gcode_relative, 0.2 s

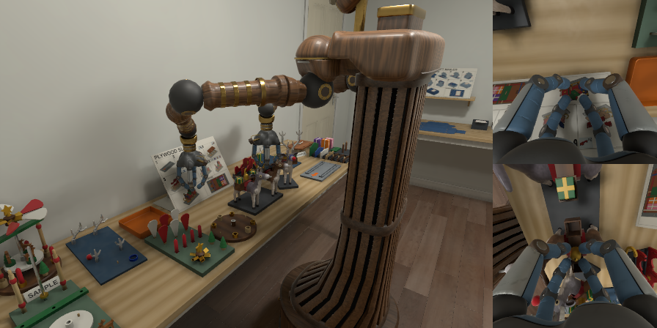R 408 70 179, 0 0 -100, 62 -78 0, 29, tips 0 -25 179, 24 0 179, 0 24 179, -24 0 179. L 628 374 112, -1 0 -100, -65 76 0, 34, tips 0 27 178, 27 0 179, 0 -26 178, -26 0 179. Base. Camera -379 1232 711, 58 -73 -35, -79 -61 -2

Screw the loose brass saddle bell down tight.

T1 G91 G1 X0.6 Y-0.3 Z-0.1 A0.0 B0.1 C16.7 S28.9
T2 G91 G1 X0.0 Y0.0 Z0.0 A0.0 B0.0 C0.0 S34.1
